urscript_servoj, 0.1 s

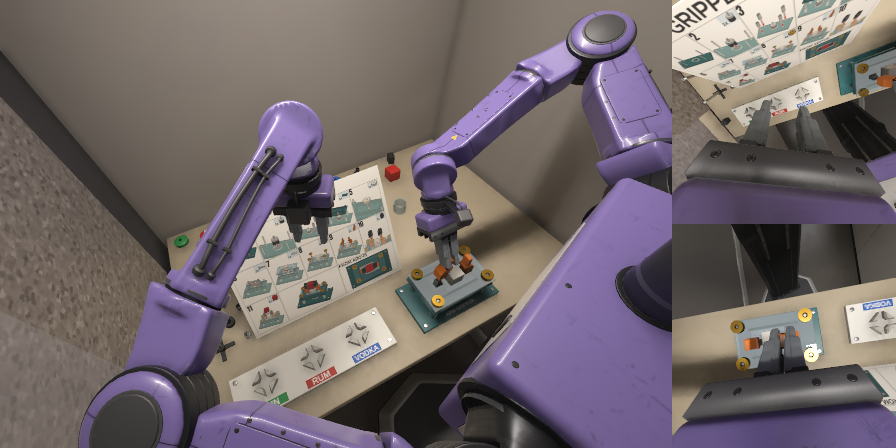R joints 124 40 51 128 113 77 -124, 275 -103 172, -48 14 -87, 29 96 0, 9. L joints 97 39 104 106 -29 -135 -109, 451 119 313, 0 0 -100, -76 -66 0, 37. Torso joints 829. Base. Camera 147 298 747, 51 -40 -77, -68 -73 -7
servoj([2.1640, 0.7060, 0.8824, 2.2424, 1.9751, 1.3462, -2.1573]) # right
rq_move(231) # right
servoj([1.6968, 0.6821, 1.8161, 1.8507, -0.5009, -2.3588, -1.9090]) # left
rq_move(155) # left
set_torso([0.829])
set_base([0.000, 0.000, 0.0000])

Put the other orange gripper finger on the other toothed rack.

servoj([2.1194, 0.6908, 0.8606, 2.2371, 1.9478, 1.2929, -2.1377]) # right
rq_move(255) # right
servoj([1.6973, 0.6830, 1.8161, 1.8525, -0.5005, -2.3585, -1.9083]) # left
set_base([0.000, 0.000, 0.0001])
